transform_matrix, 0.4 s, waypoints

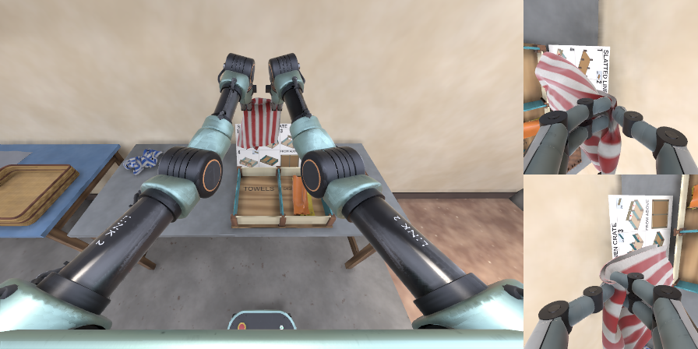R 830 -60 519, 70 0 -71, -71 1 -70, 0, tips 0 -4 142, 12 7 145, -12 8 144. L 831 59 520, 71 0 -71, 71 1 71, 1, tips 0 10 144, 12 -8 144, -12 -9 144. Base. Head 0 48. Camera 132 0 852, 67 0 -74, 0 -100 0
right matrix: -0.012 -0.710 0.704 0.830 -1.000 0.014 -0.002 -0.060 -0.008 -0.704 -0.711 0.519; gripper: 0.000; thumb: 0.000 -0.004 0.142; index: 0.012 0.007 0.145; middle: -0.012 0.008 0.144
left matrix: -0.004 0.708 0.706 0.831 1.000 0.005 0.000 0.059 -0.004 0.706 -0.708 0.520; gripper: 0.001; thumb: 0.000 0.010 0.144; index: 0.012 -0.008 0.144; middle: -0.012 -0.009 0.144
base: 0.000 0.000 0.000
head: -0.001 0.838

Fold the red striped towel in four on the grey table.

right matrix: -0.012 -0.719 0.695 0.828 -1.000 0.012 -0.004 -0.060 -0.005 -0.695 -0.719 0.534; thumb: 0.000 0.016 0.129; index: 0.012 -0.011 0.136; middle: -0.012 -0.010 0.135
left matrix: -0.004 0.717 0.697 0.830 1.000 0.006 -0.001 0.059 -0.004 0.697 -0.717 0.535; gripper: 0.000; thumb: 0.000 -0.014 0.129; index: 0.012 0.011 0.135; middle: -0.012 0.009 0.136
